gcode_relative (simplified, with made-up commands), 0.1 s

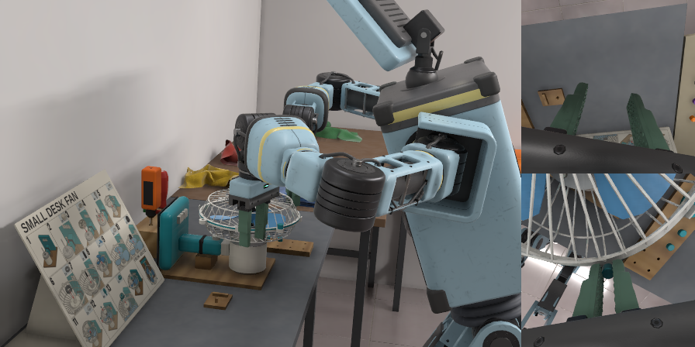R 370 -144 173, 0 0 -100, 70 -72 0, 12. L 383 315 232, 0 0 -100, 35 94 0, 46. Base. Camera 121 1691 734, 17 -95 -26, -98 -19 5

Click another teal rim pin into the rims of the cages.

T1 G91 G1 X0.0 Y0.0 Z0.0 A0.0 B0.0 C0.0 S27.5
